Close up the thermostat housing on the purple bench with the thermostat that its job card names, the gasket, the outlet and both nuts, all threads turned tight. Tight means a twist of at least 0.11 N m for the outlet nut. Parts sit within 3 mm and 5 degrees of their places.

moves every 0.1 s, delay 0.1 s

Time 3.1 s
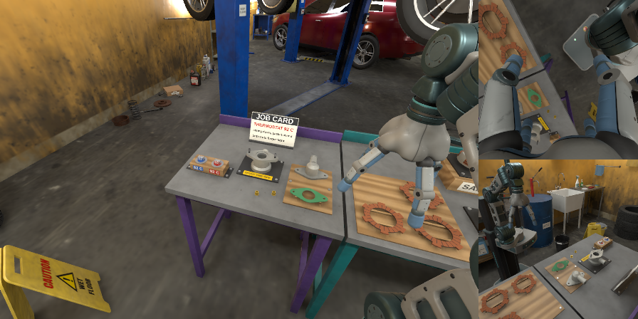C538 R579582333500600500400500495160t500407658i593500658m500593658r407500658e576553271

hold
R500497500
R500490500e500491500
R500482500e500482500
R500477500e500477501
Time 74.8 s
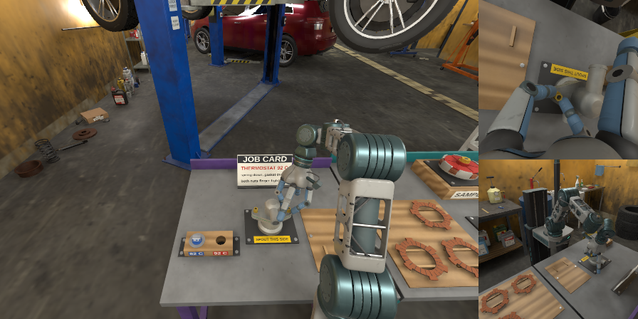C538 R543649372480591465413500549013t500483657i624500638m500515657r376500638e563564333

R500501499500516500500t500504497i499500501m500490495r502500501
R501501498500538500500t500509494i495500504m500481490r505500504
R502499496502553497500t500513492i493500506m500479488r507500506
R500499496504558492500i493500506r507500505
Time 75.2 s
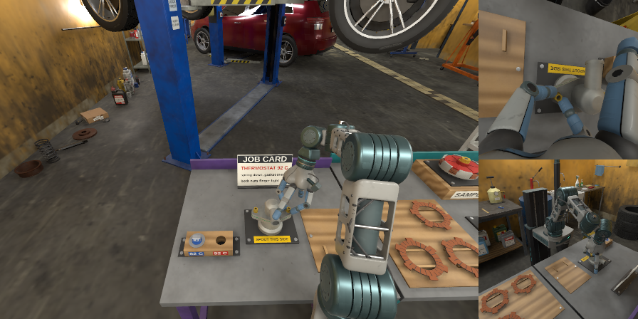C538 R543649372472591470426499567010t500484656i622500640m500513656r378500640e565562330

R499499496504558488500t500512494i493500505r507500505
R499499496502558488500i493500505r507500505
R500499497501558494500t500510495i493500505r507500505e486492457
R500499497501558502500i493500504m500482489r507500504
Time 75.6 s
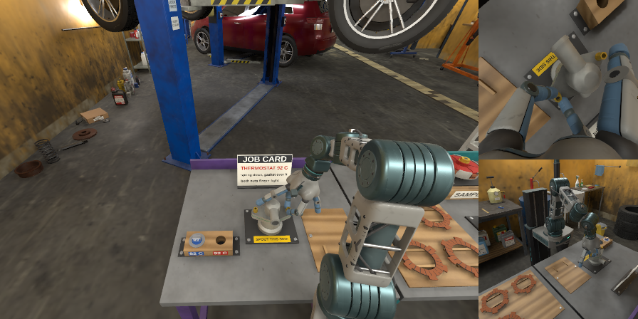C538 R543649372473596500501500600007t500486655i613500647m500513656r386500646e560554309

R500499496504557507500t500505498i499500501m500491496r501500500
R499500496506556508500t500499500i504500497m500501500r496500497
R499500497505542505500t500498500m500502500
R500500499502520502500t500496500m500503500
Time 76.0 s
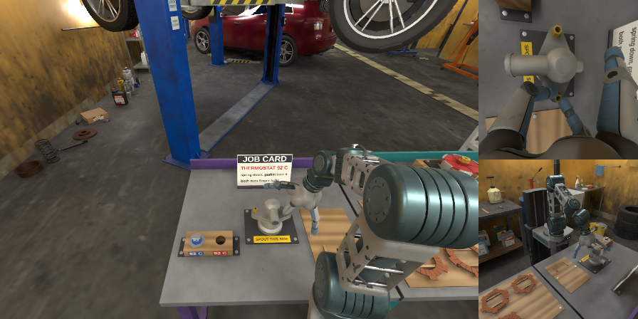C538 R543649371477594526575500566009t500486656i610500649m500514657r390500648e554553292

R500500501499490499500t500497500
R501499502496463496500t500499500m500501499
R501500503494447493500
R500500504495443492500i501500499m500502500r498500499
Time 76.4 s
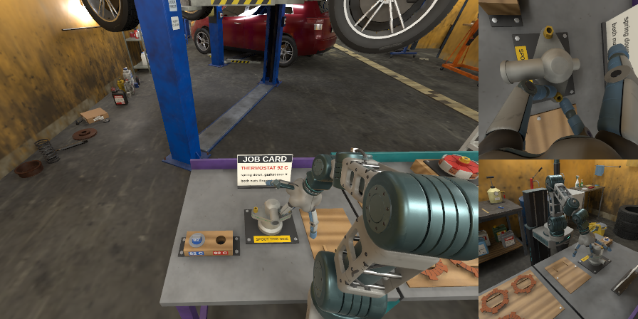C538 R543649371477594524571499571015t500482656i614500647m500517656r387500646e555553293

R499500503498443496500t500498501i506500496m500503501r494500496
R501500502499443503500t500497501i508500494m500504501r494500495
R502501503498443509500t500497501i507500494m500503501r493500495
R501501504496444513500t500498501i505500495m500501501r493500495
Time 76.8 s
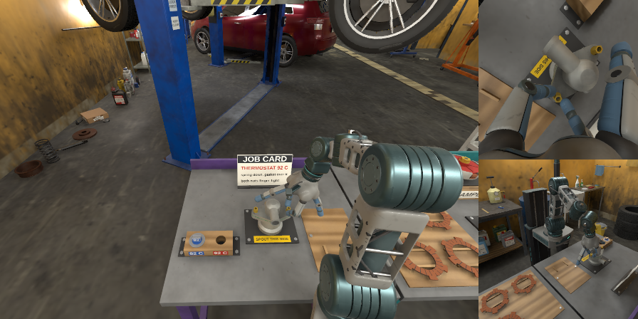C538 R543648372472596498494500600019t500481656i619500643m500519656r383500643e561554310

R499501504495444510500t500503501m500497501
R499501503497444505500i502500498
R497501501499458501500t500504500m500495500
R497501500500480500500t500505500m500495500
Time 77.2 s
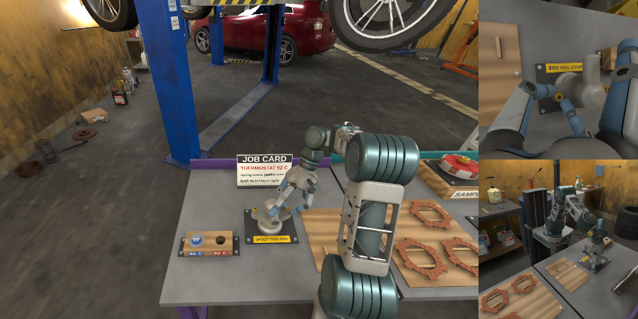C538 R543649372474591468422500563017t500482657i623500638m500518657r376500638e564563331

Rt500505500m500496500
Rt500501500m500501500
R500501499500515500500t500505497i498500502m500491495r502500501
R501501498500538499500t500510493i493500506m500483490r505500504
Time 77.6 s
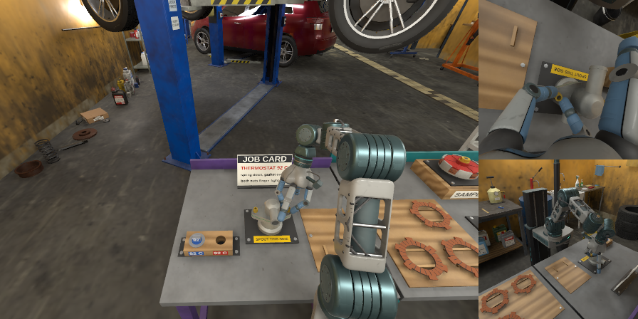C538 R543649373480591464412500547010t500485658i624500638m500515658r376500638e563564334

R501500497502554497500t500514491m500479487r507500506
R500499496504558492500t500513492i493500505m500480488r507500505
R499499496504558489500t500512493i493500505r507500505
R499499497502557488500t500512494i493500505r507500505
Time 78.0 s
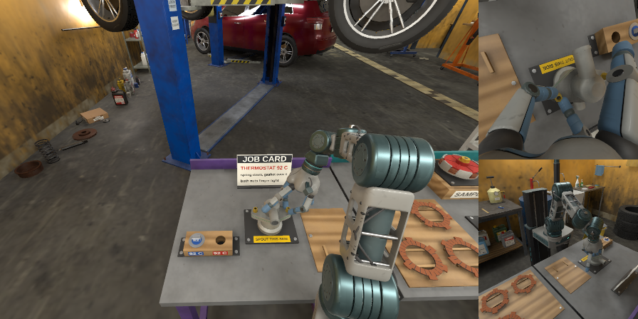C538 R543649372468594485461501592007t500487656i617500644m500513656r382500643e564557320

R499499497501556494500i493500505r507500505
R500499497502557502500t500511494i493500504m500481489r507500504e491495461
R500500497504557507500t500505497i499500501m500491495r501500500
R499500497506556508500t500499500i504500497m500501500r496500497
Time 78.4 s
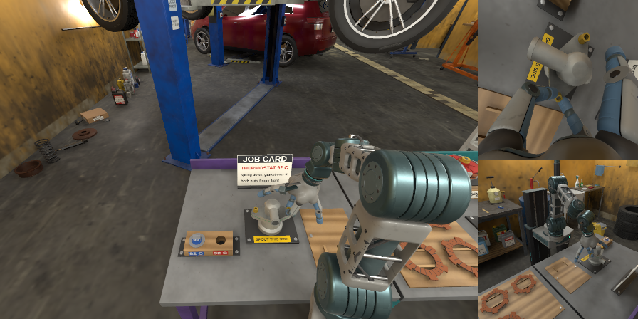C538 R543649372475596512542499591007t500487656i609500649m500513656r390500649e558553301

R499500498505542505500t500498500m500502500
R499500499502519502500t500496500m500504500
R501500501498490499500
R501499502495463496500
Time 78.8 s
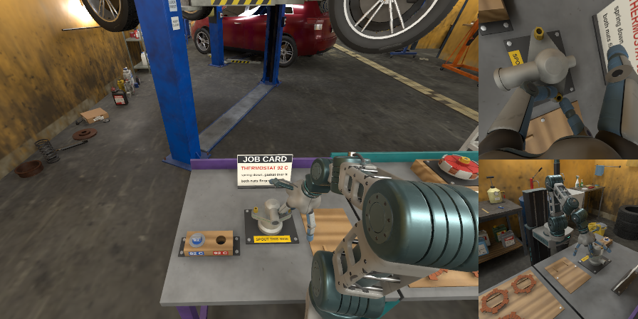C538 R543649371481593532585500552013t500484656i613500647m500517657r387500646e553554288

R501500503494448493500t500498500i503500498m500502500r496500498
R500500503495443492500t500498501i506500496m500502501r494500496
R499500503498443496500t500497501i508500494m500503501r493500495
R500500503499443504500t500498501i507500495r494500495
